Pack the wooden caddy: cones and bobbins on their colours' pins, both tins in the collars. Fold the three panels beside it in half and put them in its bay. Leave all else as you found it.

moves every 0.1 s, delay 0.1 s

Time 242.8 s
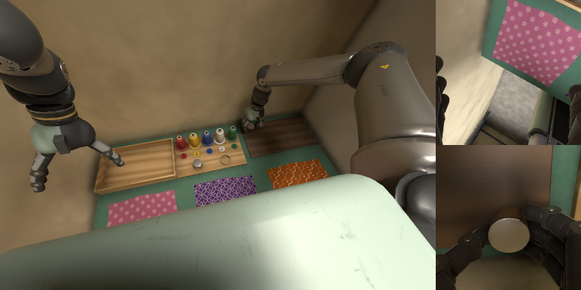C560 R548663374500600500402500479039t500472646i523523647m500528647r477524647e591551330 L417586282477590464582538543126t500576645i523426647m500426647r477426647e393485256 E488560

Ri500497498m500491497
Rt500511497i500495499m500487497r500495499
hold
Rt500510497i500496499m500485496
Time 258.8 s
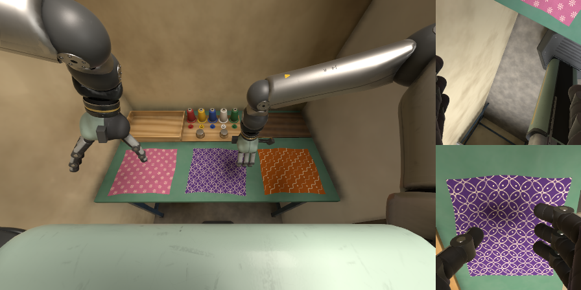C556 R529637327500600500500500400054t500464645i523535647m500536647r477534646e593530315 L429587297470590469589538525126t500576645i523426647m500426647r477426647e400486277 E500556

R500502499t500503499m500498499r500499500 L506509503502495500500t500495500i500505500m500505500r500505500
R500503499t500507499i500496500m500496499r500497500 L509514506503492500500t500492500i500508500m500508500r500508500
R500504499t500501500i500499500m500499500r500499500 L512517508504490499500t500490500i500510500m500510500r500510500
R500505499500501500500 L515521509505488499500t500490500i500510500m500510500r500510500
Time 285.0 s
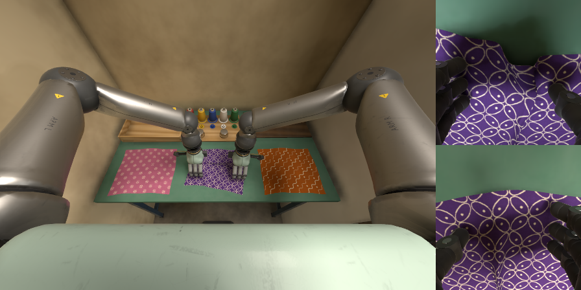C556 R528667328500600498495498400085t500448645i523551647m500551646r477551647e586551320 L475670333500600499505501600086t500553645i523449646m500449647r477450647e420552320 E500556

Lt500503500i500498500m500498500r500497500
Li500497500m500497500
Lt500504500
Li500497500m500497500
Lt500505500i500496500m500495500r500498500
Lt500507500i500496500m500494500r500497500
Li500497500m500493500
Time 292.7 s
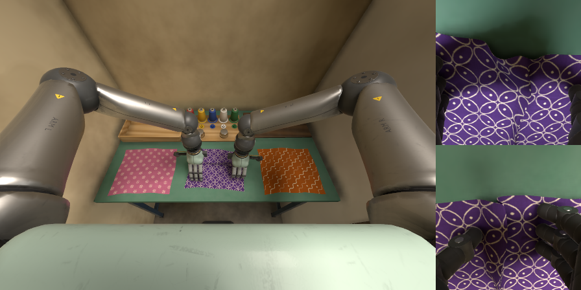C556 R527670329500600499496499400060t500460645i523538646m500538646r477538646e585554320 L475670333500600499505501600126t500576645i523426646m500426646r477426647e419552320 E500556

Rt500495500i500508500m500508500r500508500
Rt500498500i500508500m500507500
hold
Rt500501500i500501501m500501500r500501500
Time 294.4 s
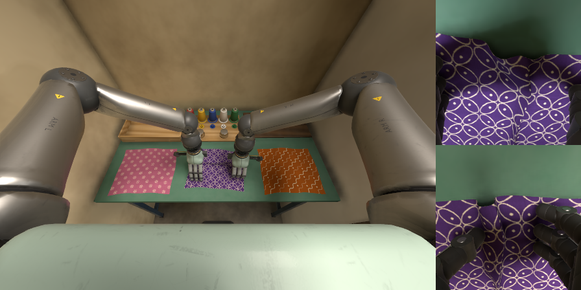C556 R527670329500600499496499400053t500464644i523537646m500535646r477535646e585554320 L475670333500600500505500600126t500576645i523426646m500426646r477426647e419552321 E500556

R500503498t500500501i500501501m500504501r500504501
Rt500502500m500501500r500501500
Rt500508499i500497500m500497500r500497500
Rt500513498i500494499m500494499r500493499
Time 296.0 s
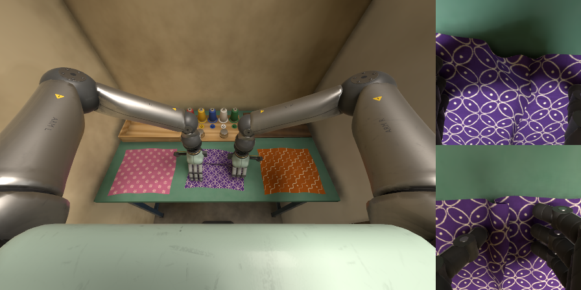C556 R527670329500600499496499400048t500467645i523533646m500532646r477533647e585554320 L475670333500600500505500600126t500575646i523426646m500426646r477426647e419552321 E500556

Rt500504500i500498500m500498500r500498500 Lt500501499
Rt500511498i500495499m500494499r500494499
Rt500518496i500491499m500491499r500491499 Lt500501498
Rt500516496i500491499m500491499r500490499
Rt500508498r500493499
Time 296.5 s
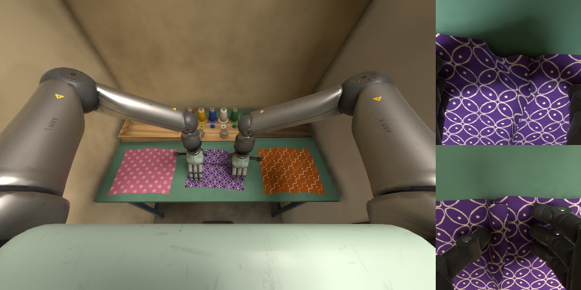C556 R527670328500600499496499400036t500475643i523532646m500529646r477529646e585554320 L475670333500600500505500600126t500575645i523426646m500426646r477426647e419552321 E500556

Rt500502501i500491500m500496500r500496500
Rt500498502i500492500m500498500
Rt500497502i500493500m500500501r500500501
R501504501t500497502m500500501
Rt500497501 Lt500500501
L500500500
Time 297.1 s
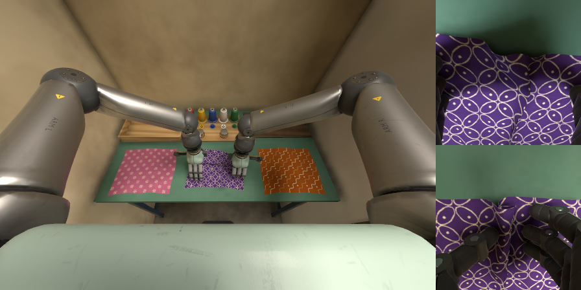C556 R527670328500600499496499400025t500480643i523530646m500523646r477523646e585554320 L475670333500600499505501600126t500576644i523426646m500426646r477426647e420552321 E500556

L500498500
Rt500498500 L500496500t500499501
Ri500494500m500501500 L501495499500499500500
L501496499t500499500
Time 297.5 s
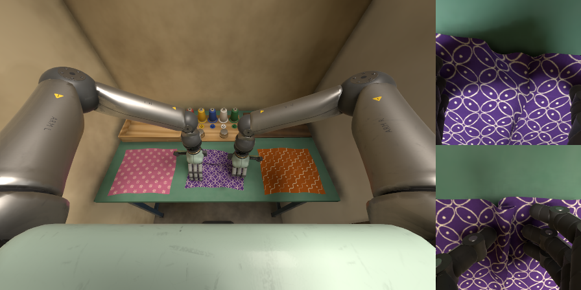C556 R527670328500600498496498400027t500478644i523530646m500522646r477523646e585554320 L475669333500600499505501600126t500576645i523426646m500426646r477426647e419551321 E500556

Rt500499501
hold
Lt500499500i500502500m500502500r500502500
Lt500495500i500506500m500506500r500506500
Lt500492500i500509500m500509500r500508500
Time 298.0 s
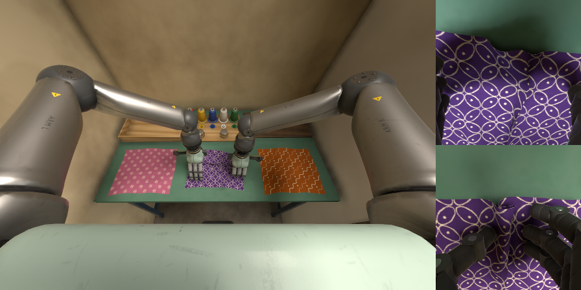C556 R527670328500600499496499400028t500477645i523531647m500523646r477523646e585554320 L476668333500600499504501600126t500574645i523427647m500427647r477427647e419551321 E500556

Lt500490500i500510500m500510500r500510500
Lt500490500i500510500m500510500r500510500
Lt500492500i500510500m500510500r500510500
Rt500499500 Lt500493500i500511500m500511500r500510500
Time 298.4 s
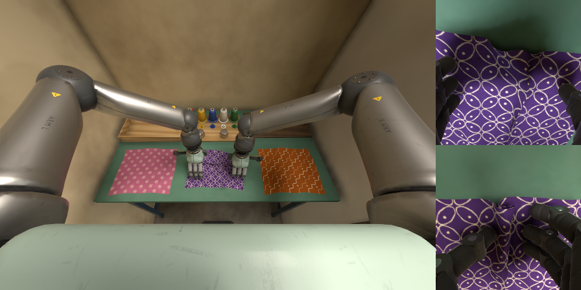C556 R527670328500600499496499400028t500477645i523531647m500523646r477523646e585554320 L476668333500600499504501600105t500563646i523440647m500440647r477440647e419551321 E500556

Lt500494500i500511500m500511500r500511500
Lt500493499i500511500m500511500r500511500
Lt500493499i500511500m500511500r500511500
Lt500492499i500505500m500505500r500504500
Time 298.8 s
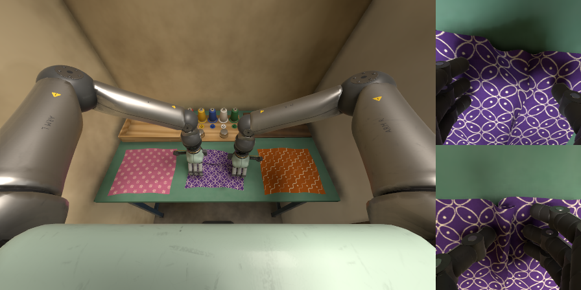C556 R527670328500600499496499400028t500477644i523531647m500523646r477523646e585554320 L476668333500600499504501600085t500556645i523453647m500453647r477453647e419551321 E500556

Lt500491500i500505500m500505500r500504500
Lt500490500r500504500
Lt500499500i500502500m500502500r500502500
Lt500491500i500507500m500507500r500507500
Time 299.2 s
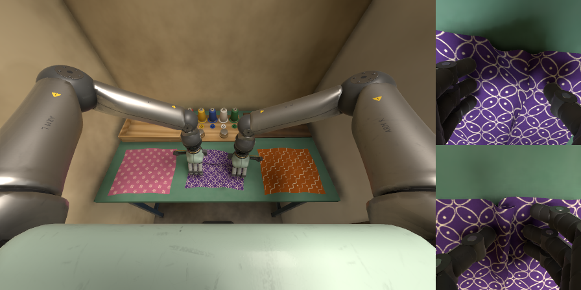C556 R527670328500600499496499400028t500477644i523531647m500523646r477523646e585554320 L476668333500600499504501600070t500546645i523459647m500459647r477458647e419551321 E500556

Lt500500499i500501500m500501500r500502500
Lt500497500
Lt500498500
hold
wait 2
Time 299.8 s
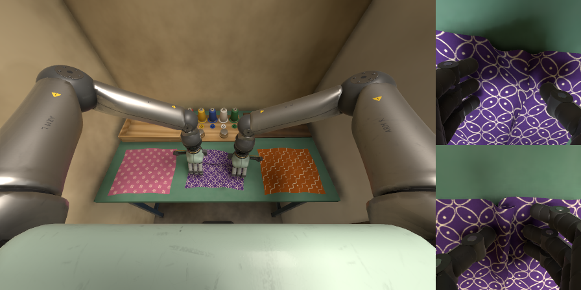C556 R527670328500600499496499400028t500477644i523531647m500523646r477523646e585554320 L476668333500600499504501600064t500542645i523460647m500460647r477461647e419551321 E500556

hold
L500502500
L500503500
L501504500499501500500
L501504500
L500503499
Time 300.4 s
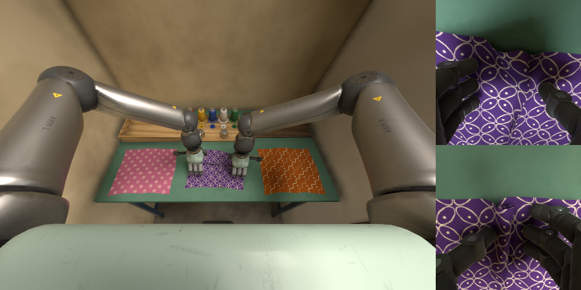C556 R527670328500600499496499400028t500477644i523531647m500523646r477523646e585554320 L476668333500600498505502600064t500542645i523460647m500460647r477461647e420551321 E500556

hold
hold
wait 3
L500502500
hold
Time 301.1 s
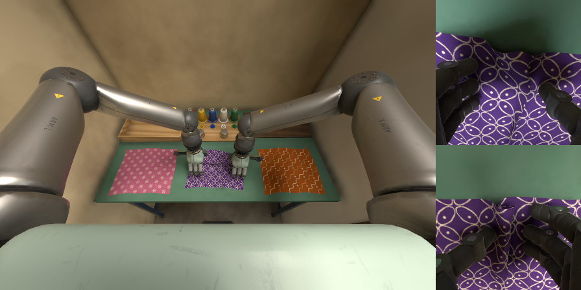C556 R527670328500600499496499400028t500477644i523531647m500523646r477523646e585554320 L476669333500600498505502600064t500542645i523460647m500460647r477461647e420552321 E500556

L501502499
L501502499
hold
L500503499t500492499i500504499m500504499r500504499
Lt500483498i500508499m500508499r500509499
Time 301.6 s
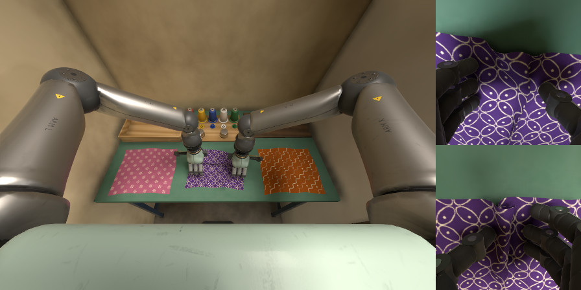C556 R527670328500600499496499400028t500477644i523531647m500523646r477523646e585554320 L476669333500600498505502600064t500542645i523460647m500460647r477461647e420552321 E500556

L500502499t500478496i500511499m500511499r500511499
Lt500476495i500512499m500512499r500512499
Lt500506501i500498501m500498501r500497501
Lt500514503i500493501m500493501r500492501
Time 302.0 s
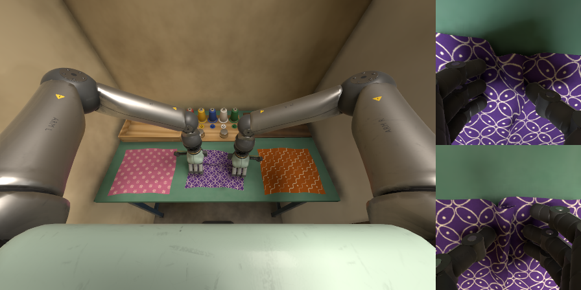C556 R527670328500600498496499400028t500477644i523531647m500523646r477523646e585554320 L476670333500600498505502600036t500524642i523470646m500471645r477471646e420552321 E500556

R500501500500500500500 L500501499r500490501
Lt500510501i500493500r500491500
Lt500509501i500498500r500497500
R500501499 Lt500509501r500501500
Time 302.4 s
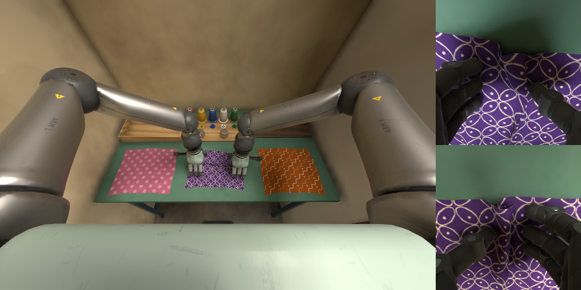C556 R527670328501600498496498400029t500477644i523526647m500523646r477523646e585554320 L476670333500600498505502600050t500532644i523464646m500464646r477463647e420552320 E500556

Lt500509501
L500502501i500502500m500501500r500503500
R500500499t500499500i500499500m500501500r500501500 L500501502t500507501
R500499499t500496500i500501500m500503500r500503500 L500500503i500501500r500501500
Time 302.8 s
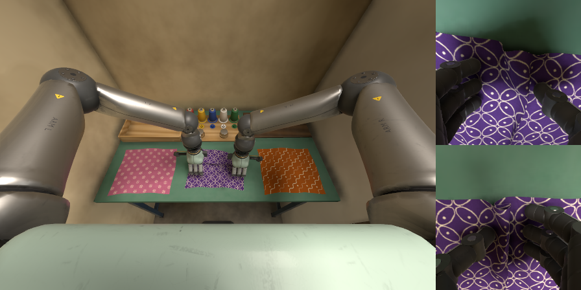C556 R527670328500600498496498400029t500477644i523526647m500523646r477523646e585554320 L476670333500600498505502600055t500537645i523463646m500464646r477463647e420552321 E500556

R500497500t500494500i500502500m500504500r500504500 L500500503
R500496500501500501500i500503500m500504500r500504500 L500499502501500500500
L500499501t500501500
L500500500t500497500
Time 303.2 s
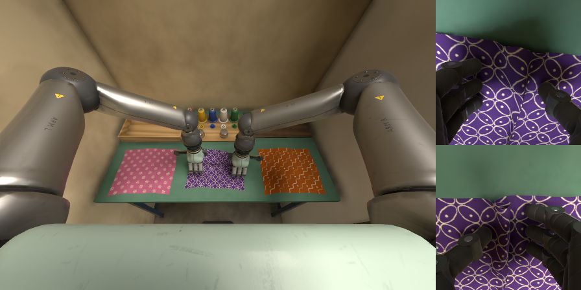C556 R527669328500600499496499400037t500472645i523527647m500527646r477527646e586553320 L476669334500600499505501600059t500542645i523464646m500465646r477464647e420552320 E500556

Ri500499500 Lt500500499
Rt500503500i500496500m500496500r500496500 Lt500497500i500504500m500504500r500504500
Rt500504500i500495500r500495500 Lt500495500i500505500m500505500r500505500
Ri500495500m500496500 Li500505500m500505500r500505500
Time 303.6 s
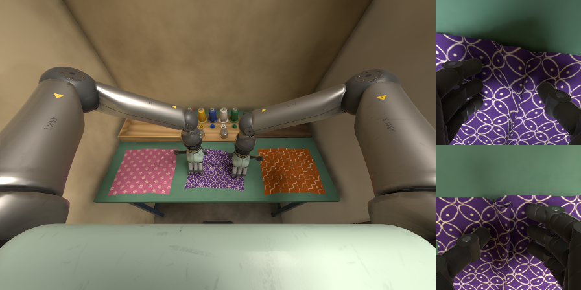C556 R527669328500600499496499400037t500472645i523526647m500526646r477526646e586553320 L476669334500600499505501600056t500540645i523466646m500466647r477466647e420552320 E500556

Rt500504500i500495500m500496500r500495500 Lt500495500i500505500m500505500r500505500
Rt500504500i500495500m500496500r500495500 Lt500495500i500505500m500505500r500505500
Rt500504500i500495500m500496500r500495500 Lt500495500i500505500m500505500r500505500
Rt500504500i500495500m500496500r500495500 Lt500495500i500505500m500505500r500506500
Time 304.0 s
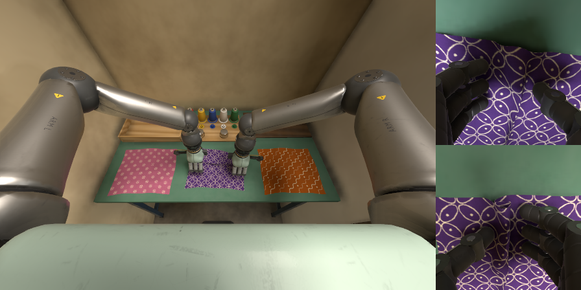C556 R527669328500600499496499400027t500476644i523520647m500521646r477520646e586553320 L476669334500600499505501600045t500535645i523472647m500472647r477472647e420552320 E500556

Rt500504500i500495500m500496500r500495500 Lt500494500i500505500m500505500r500506500
R500500499t500504500i500495500m500496500r500495500 Lt500494500i500505500m500505500r500506500
Rt500504500i500495500m500496500r500495500 Lt500494500i500505500m500505500r500506500
Rt500504500i500495500m500496500r500495500 Lt500494500i500505500m500505500r500506500
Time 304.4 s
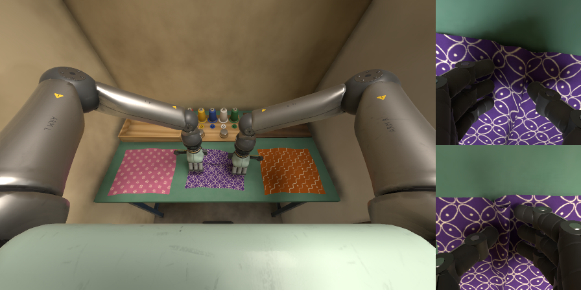C556 R527669328500600499496499400019t500481644i523514647m500517646r477515647e586553320 L476669334500600499505501600033t500529645i523478646m500478647r477479647e420552320 E500556

Rt500504500i500495500m500496500r500495500 Lt500494500i500505500m500505500r500506500
R500501499t500504500i500495500m500496500r500495500 Lt500494500i500505500m500505500r500506500
Rt500504500i500495500m500496500r500495500 Lt500494500i500505500m500505500r500506500
Rt500504500i500495500m500496500r500495500 Lt500494500i500505500m500505500r500506500
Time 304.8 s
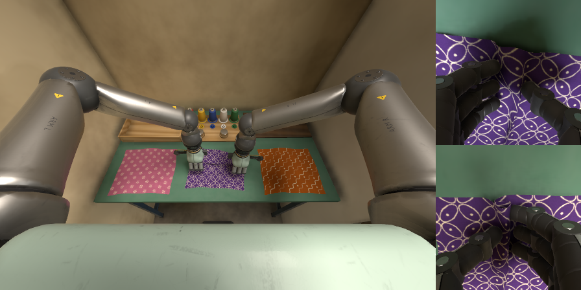C556 R527669328500600499496499400010t500485644i523509647m500512646r477509647e586553320 L476669334500600499505501600021t500522645i523483647m500484647r477485647e420552320 E500556

Rt500504501i500495500m500496500r500495500 Lt500494500i500505500m500505500r500506500
Rt500504501i500494500m500496500r500495500 Lt500494500i500505500m500505500r500506500
Rt500504500i500495500m500495500r500495500 Lt500494500i500505500m500505500r500506500
Rt500505500m500495500r500496500 Lt500494500i500505500m500505500r500506500
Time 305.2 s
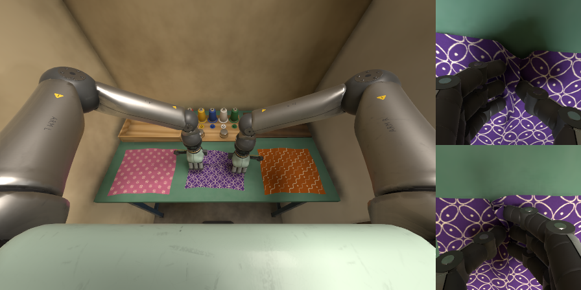C556 R527669328500600499496499400001t500489645i523503647m500508646r477504647e586553320 L476669334500600499505501600009t500516645i523489647m500489647r477492647e420552320 E500556

Rt500506500m500495500 Lt500494500i500505500m500505500r500506500
Rm500494500 Lt500494500i500505500m500505500r500505500
Rm500493499 Lt500494500i500505500m500505500
Rt500511495i500495498m500492497r500495498 Lt500493499i500505500m500506499r500502499
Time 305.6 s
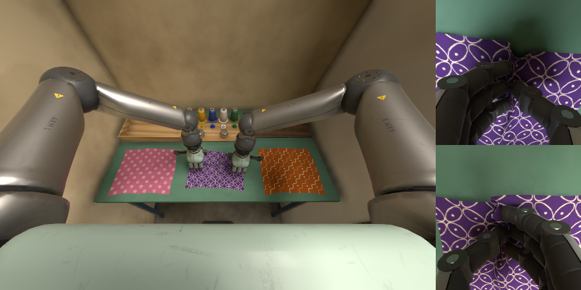C556 R527669328500600499496499400000t500491647i523500647m500508649r477501647e586553320 L476669334500600499505501600000t500511646i523494647m500493647r477498647e420552320 E500556

Rt500519490i500491496m500487494r500491496 Lt500496499i500503500m500504499
Rt500525486i500489494m500484492r500489494 Lt500488495i500505498m500508497r500505498
Rt500523487 Lt500480490i500508496m500513495r500509496
Ri500496498r500495497 Lt500475486i500510495m500516493r500512494
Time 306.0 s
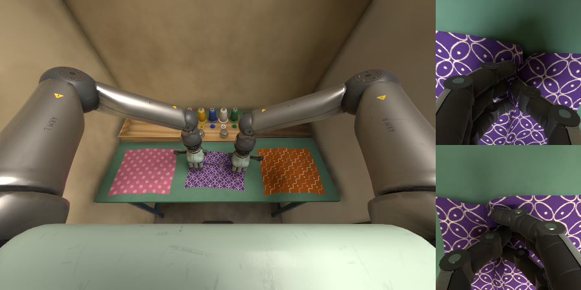C556 R527669328499600499496499400000t500495645i523492643m500510649r477494644e586553320 L476669334500600499505501600000t500510647i523499646m500493648r477500647e420552320 E500556

hold
hold
L499501499
Lt500479488i500501499
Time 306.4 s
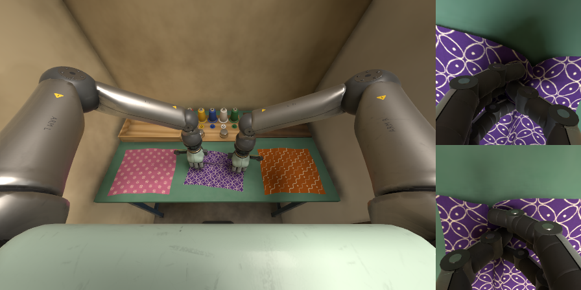C556 R527669328499600499496499400000t500495645i523489642m500510649r477494644e586553320 L476669334500600499505501600000t500507645i523507642m500491649r477502646e420552320 E500556

hold
hold
R501499499 L499500499
R501498499 L499498499
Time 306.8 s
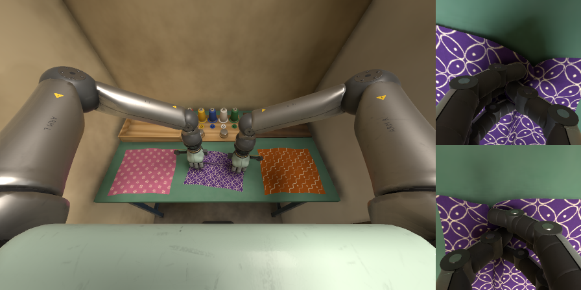C556 R527668328499600499496499400000t500495645i523489642m500510649r477494644e586553320 L476669334500600499505501600000t500506645i523507642m500491649r477502646e420552320 E500556

R501495499 L499496499
R501493499500501499500 L499493499
R500490498 L500490499
R500488498 L500487499
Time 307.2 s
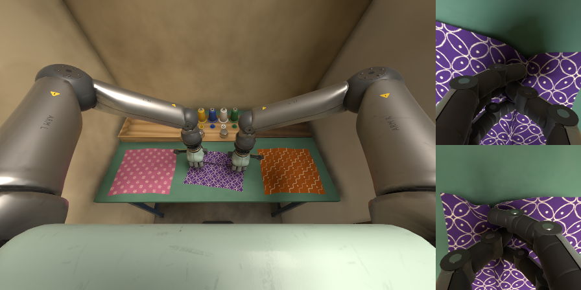C556 R527666328500600499495499400000t500495645i523489642m500510649r477494644e586551320 L476666334500600499505501600000t500506645i523507642m500491649r477503646e419550320 E500556

R500485499 L500485499
R500483499501501500500 L500483498
R499481499 L500480499501500500500
R500480499500501499500 L500480499r500507496
